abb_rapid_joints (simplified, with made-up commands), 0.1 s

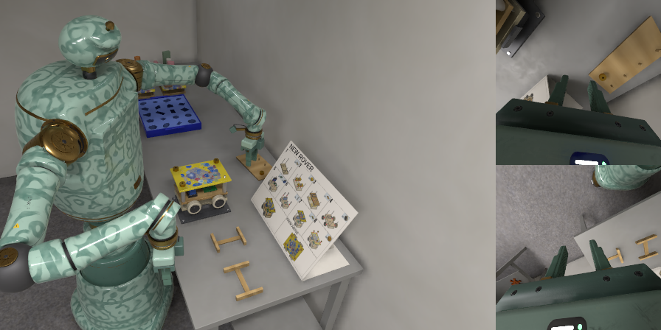R joints 47 75 -42 122 120 -118 66, 373 -368 222, 1 0 -100, -26 97 0, 42. L joints 82 47 -94 85 108 -89 43, 517 296 125, 1 -1 -100, 38 93 -1, 38. Torso joints 367. Base. Camera 602 -929 1008, -6 80 -59, 99 12 6
T_ROB_R: MoveAbsJ [46.6,74.9,-41.9,122.1,119.8,-117.6,66.2], v10, fine, tool0;
T_ROB_R: g_MoveTo 42.2;
T_ROB_L: MoveAbsJ [82.2,47.1,-94.1,84.9,108.3,-89.1,43.1], v10, fine, tool0;
T_ROB_L: g_MoveTo 38.3;
Set_torso [366.7];
Set_base [0.0,0.0,0.0];

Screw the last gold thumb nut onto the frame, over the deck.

T_ROB_R: MoveAbsJ [46.6,74.9,-41.9,122.0,119.8,-117.7,66.1], v10, fine, tool0;
T_ROB_L: MoveAbsJ [80.5,45.9,-94.8,77.9,107.6,-85.7,57.5], v300, fine, tool0;
Set_base [0.3,-0.1,0.0];
